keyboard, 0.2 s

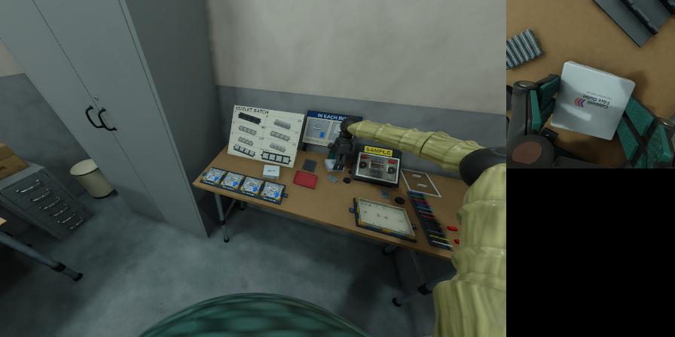R 471 605 762, -1 100 0, 4 0 100, 86. Base. Camera 1436, 0 65 76, 100 0 0

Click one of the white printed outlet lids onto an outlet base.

> r12 s1 x10
